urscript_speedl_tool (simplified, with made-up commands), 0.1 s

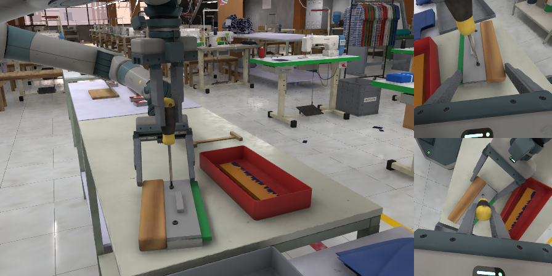R -85 199 748, 0 100 0, 80 0 61, 31. L -103 353 780, 11 64 -76, -99 0 -14, 111. Base. Camera 389, -1 31 95, 100 2 0

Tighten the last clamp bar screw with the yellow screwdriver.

right: speedl(in_tool([-0.002, 0.006, -0.007, -0.03, -0.03, -1.93]), a=5)
right: rq_move(255)
left: speedl(in_tool([0.000, 0.000, 0.000, 0.00, 0.00, 0.00]), a=5)
left: rq_move(42)
set_base([0.000, 0.000, 0.00])
